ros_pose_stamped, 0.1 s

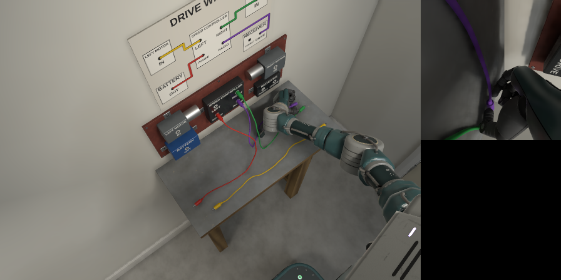R 614 -449 3, -27 -75 -60, 95 -29 -7, 11, tips 17 28 106, 18 66 107, 7 43 74, -10 40 66, -21 39 59. Base. Camera 180 146 1112, 42 -19 -89, -60 -79 -12
pose: {position: {x: 0.6141, y: -0.4487, z: 0.0033}, orientation: {x: 0.710, y: 0.545, z: -0.376, w: 0.242}}
gripper: {position: 0.0112}
thumb: {thumb_x: 0.0171, thumb_y: 0.0283, thumb_z: 0.1065}
index: {index_x: 0.0176, index_y: 0.0658, index_z: 0.1074}
middle: {middle_x: 0.0066, middle_y: 0.0431, middle_z: 0.0740}
ring: {ring_x: -0.0101, ring_y: 0.0404, ring_z: 0.0659}
little: {little_x: -0.0210, little_y: 0.0395, little_z: 0.0594}
base: {forward: 0.0000, left: 0.0000, turn_left: 0.000}

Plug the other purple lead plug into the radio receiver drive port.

pose: {position: {x: 0.6140, y: -0.4482, z: 0.0018}, orientation: {x: 0.709, y: 0.545, z: -0.376, w: 0.241}}
gripper: {position: 0.0102}
thumb: {thumb_x: 0.0171, thumb_y: 0.0302, thumb_z: 0.1065}
index: {index_x: 0.0176, index_y: 0.0638, index_z: 0.1079}
middle: {middle_x: 0.0067, middle_y: 0.0431, middle_z: 0.0737}
ring: {ring_x: -0.0102, ring_y: 0.0405, ring_z: 0.0652}
little: {little_x: -0.0207, little_y: 0.0395, little_z: 0.0596}
base: {forward: 0.0001, left: 0.0001, turn_left: 0.000}
